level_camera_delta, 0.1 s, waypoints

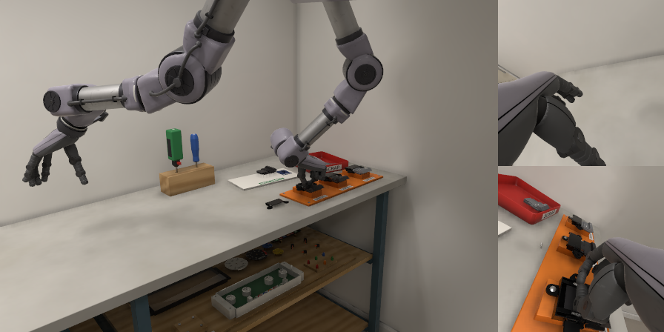R 200 464 1289, 9 98 17, 89 -15 43, 0, tips 15 39 108, 21 52 109, 5 45 64, -12 42 58, -28 40 52. L -473 302 938, 0 100 0, 98 0 -18, 96, tips 15 12 123, 26 -105 124, 5 -106 125, -16 -106 122, -40 -102 103. Base. Camera 1298, -1 29 96, 100 3 0

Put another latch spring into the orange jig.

R500500498500499500500t501503498i500496498m500500500r500499501l500500500 L500500500 B500500500
